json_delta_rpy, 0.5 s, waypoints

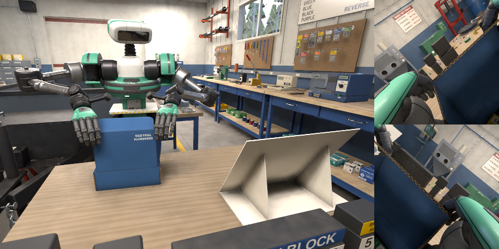R 578 -107 989, 32 15 -93, 88 31 36, 51, tips 18 13 125, 21 79 126, 4 79 125, -12 80 122, -28 82 109. L 576 121 991, 33 -15 -93, -89 29 -36, 49, tips 18 -15 125, 20 -79 126, 4 -79 126, -12 -81 121, -27 -82 110. Base. Camera 1296 75 1252, -94 19 -29, 20 98 0

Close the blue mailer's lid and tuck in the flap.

{"right": {"position": {"x": -1.0, "y": 18.3, "z": 0.5}, "rotation": {"roll": 0.1, "pitch": -0.1, "yaw": 0.0}, "grip": 0.49, "thumb": {"thumb_x": 0.1, "thumb_y": 3.5, "thumb_z": 0.1}, "index": {"index_x": 0.2, "index_y": 0.3, "index_z": -0.8}, "middle": {"middle_x": 0.0, "middle_y": 0.1, "middle_z": 0.0}, "ring": {"ring_x": 0.0, "ring_y": -0.1, "ring_z": -0.1}}, "left": {"position": {"x": -0.9, "y": -18.9, "z": 0.0}, "rotation": {"roll": 0.0, "pitch": 0.0, "yaw": -0.5}, "grip": 0.50, "thumb": {"thumb_x": -0.8, "thumb_y": -1.9, "thumb_z": -1.1}, "index": {"index_x": 1.1, "index_y": -1.0, "index_z": -1.0}, "middle": {"middle_x": -0.8, "middle_y": 0.3, "middle_z": 0.1}, "ring": {"ring_x": 0.0, "ring_y": 0.2, "ring_z": 0.0}, "little": {"little_x": 0.0, "little_y": 0.2, "little_z": 0.0}}, "base": {"forward": 0.1, "left": 0.0, "turn_left": 0.0}}
